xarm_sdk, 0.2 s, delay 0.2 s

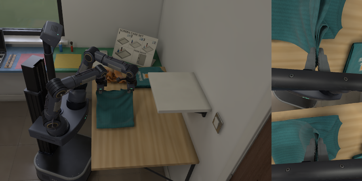R 293 83 1001, -10 22 -97, -38 89 24, 4. L 481 165 1002, -10 22 -97, -40 88 24, 5. Base. Camera 820 -1167 2172, -16 75 -64, 95 28 9
right.set_servo_cartesian([293.0, 82.9, 1001.1, 165.9, -0.2, -156.7])
right.set_gripper_position(34)
left.set_servo_cartesian([481.1, 164.7, 1002.4, 166.0, 0.0, -155.7])
left.set_gripper_position(37)
base.move(0.0, 0.0, 0.0)

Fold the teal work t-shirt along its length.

right.set_servo_cartesian([300.4, 64.8, 1001.4, 166.1, -0.1, -156.7])
right.set_gripper_position(0)
left.set_servo_cartesian([489.3, 147.1, 1003.1, 166.2, 0.1, -155.7])
left.set_gripper_position(0)
base.move(-6.3, 15.5, 0.0)
